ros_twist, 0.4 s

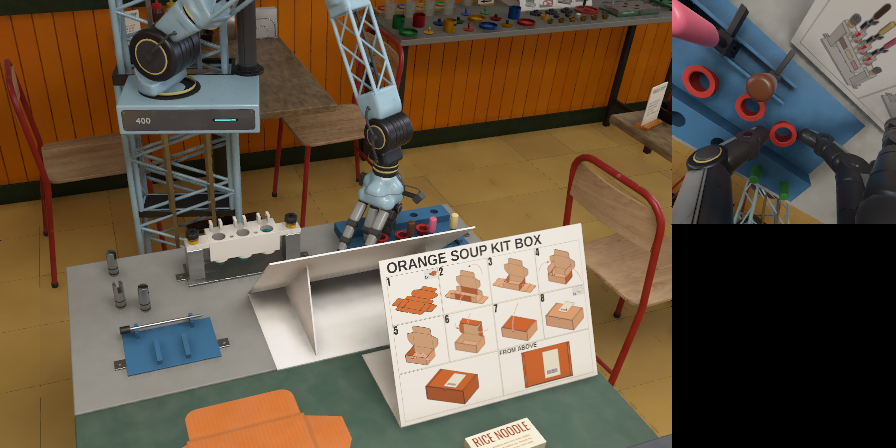R 427 520 830, 0 0 -100, 77 -64 0, 39, tips 0 -32 176, 30 125 157, 0 30 178, -30 125 157. Base. Camera 1815 248 1786, -83 10 -55, 9 100 3

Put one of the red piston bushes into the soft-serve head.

twist: {linear: {x: 0.000, y: 0.000, z: 0.000}, angular: {x: 0.00, y: 0.00, z: 0.00}}
gripper: {position: 0.017}
thumb: {thumb_x: 0.000, thumb_y: 0.003, thumb_z: -0.002}
index: {index_x: 0.000, index_y: 0.000, index_z: 0.000}
middle: {middle_x: 0.000, middle_y: -0.004, middle_z: -0.003}
ring: {ring_x: 0.000, ring_y: 0.000, ring_z: 0.000}
cmd_vel: {linear: {x: 0.000, y: 0.000}, angular: {z: 0.000}}
